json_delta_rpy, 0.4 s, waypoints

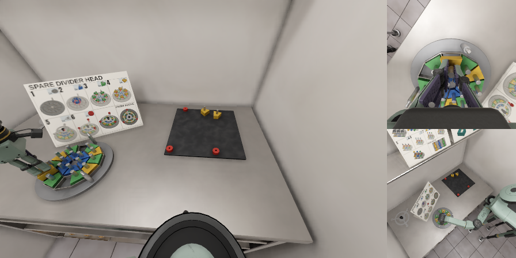R 500 549 88, 0 0 -100, 77 64 0, 11. Base. Camera 239 -2 507, 73 -2 -68, -2 -100 0

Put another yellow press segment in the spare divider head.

{"arm": {"position": {"x": 0.3, "y": 0.1, "z": -10.7}, "rotation": {"roll": 0.0, "pitch": 0.0, "yaw": -0.5}, "grip": 0.05}, "base": {"forward": 0.0, "left": 0.1, "turn_left": 0.0}}
